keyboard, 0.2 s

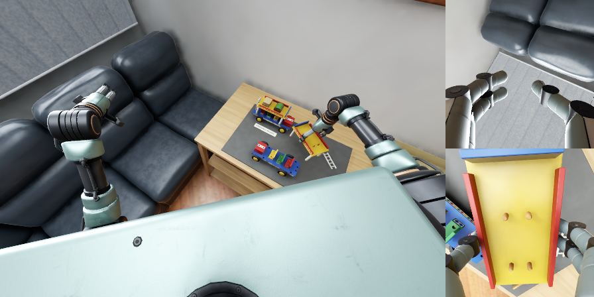R 447 644 396, 3 100 2, 95 -4 32, 87, tips 0 -54 145, 12 50 146, -12 50 146. L -417 380 400, -35 43 83, -73 44 -53, 31, tips 0 24 145, 12 -24 147, -12 -23 146. Base. Camera 1563, 0 89 46, 100 0 0

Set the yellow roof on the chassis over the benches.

R> a39 r5 s23 k1 q12 x15 L> x1
